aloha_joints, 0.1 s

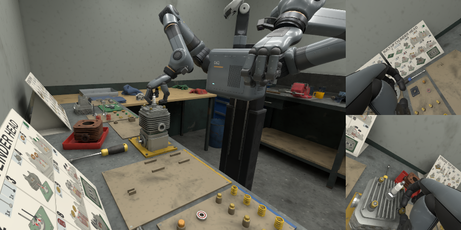R joints 134 49 -128 131 77 -63 131, 511 -79 176, 0 -1 -100, 88 -48 0, 7, tips 16 29 106, 25 60 108, 6 45 64, -13 42 57. L joints 61 111 -46 121 93 -62 36, 539 374 318, 0 0 -100, -100 0 0, 6, tips 17 -30 108, 25 -62 109, 6 -44 75, -13 -40 66. Torso joints 672. Base. Camera 977 584 379, -62 -73 -29, -77 64 4
[1.062, 1.937, -0.810, 2.116, 1.628, -1.074, 0.629, 0.06, 0.017, -0.030, 0.108, 0.025, -0.062, 0.109, 0.006, -0.044, 0.075, -0.013, -0.040, 0.066, 2.338, 0.864, -2.226, 2.290, 1.349, -1.098, 2.291, 0.07, 0.016, 0.029, 0.106, 0.025, 0.060, 0.108, 0.006, 0.045, 0.064, -0.013, 0.042, 0.057, 0.672, 0.000, 0.000, 0.000]

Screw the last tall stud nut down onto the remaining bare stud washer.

[1.062, 1.935, -0.810, 2.116, 1.626, -1.076, 0.630, 0.06, 0.017, -0.031, 0.108, 0.025, -0.062, 0.109, 0.006, -0.043, 0.074, -0.013, -0.040, 0.066, 2.234, 1.088, -2.230, 2.363, 1.047, -0.919, 1.924, 0.06, 0.017, 0.030, 0.107, 0.025, 0.062, 0.108, 0.006, 0.045, 0.070, -0.013, 0.040, 0.063, 0.673, 0.000, 0.000, 0.000]
